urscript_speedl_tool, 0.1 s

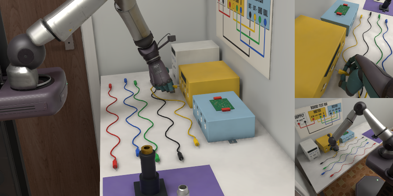R 61 576 1487, 38 83 41, 9 40 -91, 2, tips 18 34 107, 19 58 108, 7 45 63, -10 43 56, -22 42 51. Base. Camera 608, -3 38 93, 100 7 0

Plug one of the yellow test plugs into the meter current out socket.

speedl(in_tool([0.023, -0.007, 0.007, 0.00, 0.00, 0.00]), a=5)
rq_move(255)
set_thumb([0.000, 0.000, 0.000])
set_index([0.000, 0.000, 0.000])
set_middle([0.000, 0.000, 0.000])
set_ring([0.000, 0.000, 0.000])
set_little([0.000, 0.000, 0.000])
set_base([0.000, 0.000, 0.00])
